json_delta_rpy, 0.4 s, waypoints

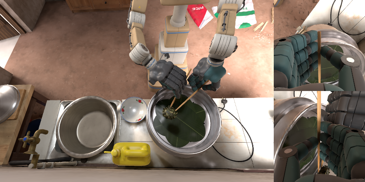R 718 -106 461, 45 73 -52, 25 46 85, 1, tips 0 -16 180, 43 11 183, 14 11 183, -14 11 183, -43 11 183. L 697 23 455, 9 6 -99, 74 67 11, 2, tips 0 15 180, 43 -13 183, 14 -13 183, -14 -13 183, -43 -13 183. Camera 1050 -267 1137, -43 -7 -90, -1 100 -7

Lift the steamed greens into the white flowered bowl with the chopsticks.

{"right": {"position": {"x": -3.9, "y": -7.3, "z": -0.3}, "rotation": {"roll": -0.5, "pitch": 0.2, "yaw": 3.6}, "grip": 0.00, "thumb": {"thumb_x": 0.0, "thumb_y": 16.1, "thumb_z": -7.0}, "index": {"index_x": 0.0, "index_y": -8.8, "index_z": -3.9}, "middle": {"middle_x": 0.0, "middle_y": -8.8, "middle_z": -3.9}, "ring": {"ring_x": 0.0, "ring_y": -8.8, "ring_z": -3.9}, "little": {"little_x": 0.0, "little_y": -8.8, "little_z": -3.9}}, "left": {"position": {"x": -14.1, "y": -11.2, "z": 0.2}, "rotation": {"roll": -3.5, "pitch": 4.2, "yaw": 4.2}, "grip": 0.00, "thumb": {"thumb_x": 0.0, "thumb_y": -16.9, "thumb_z": -7.9}, "index": {"index_x": 0.0, "index_y": -2.0, "index_z": 2.0}, "middle": {"middle_x": 0.0, "middle_y": 13.0, "middle_z": -6.0}, "ring": {"ring_x": 0.0, "ring_y": 12.0, "ring_z": -6.0}, "little": {"little_x": 0.0, "little_y": 12.0, "little_z": -6.0}}}
